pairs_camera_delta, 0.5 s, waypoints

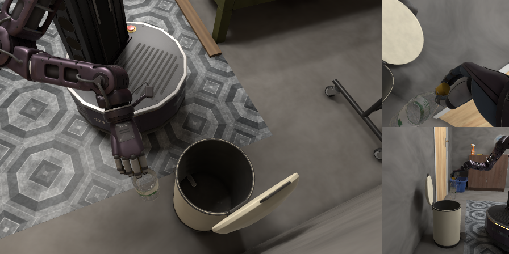R -116 88 623, 6 72 69, 32 64 -70, 24, tips 13 21 104, 18 57 105, 4 58 106, -10 52 102, -23 54 92. Camera 1137, 8 -48 -87

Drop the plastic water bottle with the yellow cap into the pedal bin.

position x=+106 y=-29 z=-45 rotation rx=+1.7 ry=-7.9 rz=-14.9 grip=-15 thumb thumb_x=+1 thumb_y=+9 thumb_z=-3 index index_x=+0 index_y=-6 index_z=-1 middle middle_x=+0 middle_y=-5 middle_z=-1 little little_x=+0 little_y=+0 little_z=+0
